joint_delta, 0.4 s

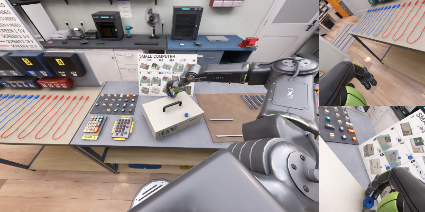R joints 110 71 -125 104 -104 39 -154, 504 -345 113, 0 0 -100, 97 25 0, 21, tips 15 28 124, 24 64 125, 6 64 125, -10 40 66, -21 39 60. L joints 124 104 -107 130 62 -89 58, 345 468 219, 0 0 -100, -82 -57 0, 39, tips 15 -20 124, 23 -74 126, 6 -74 125, -10 -40 66, -21 -39 60. Torso joints 465. Base. Head -28 48. Camera 91 -37 573, 59 -31 -74, -47 -88 0

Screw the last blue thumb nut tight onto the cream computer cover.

R500499501503485506525495t500498500i499492500m500493500r500500500l500500500 L500500500500500500500501t500500500m500500500r500499499l500500499 B500500500
